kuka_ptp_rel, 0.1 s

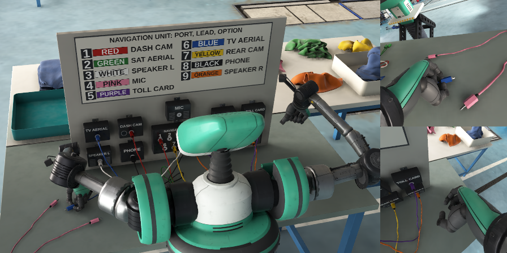R joints 145 92 -111 117 -99 91 -97, 457 -392 256, 12 40 -91, 62 -75 -25, 9, tips 18 30 106, 17 65 108, 7 43 74, -10 40 66, -22 39 59. L joints 104 46 -129 59 -58 102 44, 445 423 -6, -18 29 -94, 85 53 0, 0, tips 18 -36 105, 19 -57 106, 7 -44 63, -10 -41 57, -22 -41 51. Torso joints 205. Base. Camera -898 367 1272, 79 -23 -57, -25 -97 3

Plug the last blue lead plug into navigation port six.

R: PTP_REL {A1 0.03, A2 0.12, A3 0.03, A4 0.05, A5 -0.01, A6 0.04, A7 -0.06}
R: GRIP(9.6)
L: PTP_REL {A1 1.47, A2 0.79, A3 0.08, A4 1.36, A5 -0.19, A6 0.88, A7 0.71}
L: SET_little({little_x -0.3, little_y -1.0, little_z -0.8})
